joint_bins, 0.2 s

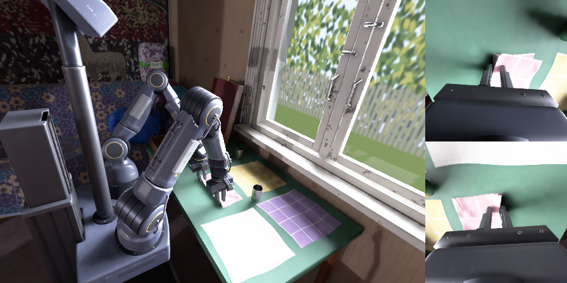R joints -27 38 -12 116 -31 29 -46, 419 -102 15, 13 0 -99, -99 1 -13, 19. L joints -12 40 11 114 -51 38 -28, 424 75 15, 14 0 -99, 99 -2 14, 18. Torso joints 418. Base. Camera -26 -688 669, 49 75 -45, 85 -52 6

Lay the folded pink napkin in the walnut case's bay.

129 128 129 127 129 130 127 38 128 128 128 127 128 129 127 37 128 128 128 128
